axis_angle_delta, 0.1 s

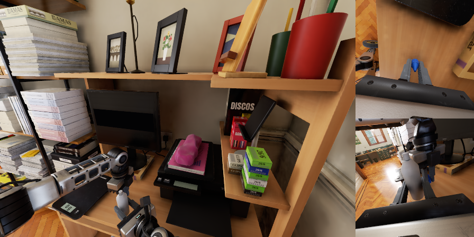R 420 309 845, 41 90 -14, 91 -41 1, 34. L 502 370 781, 0 0 -100, 100 -2 0, 18. Camera 130 24 1315, 91 24 -34, 25 -97 0

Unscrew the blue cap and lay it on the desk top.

right position: 0.0 0.0 0.0; gripper: 2.8
left position: 0.0 0.0 -1.5; rotation: 0.32 -0.94 0.12 0.3; gripper: 1.1
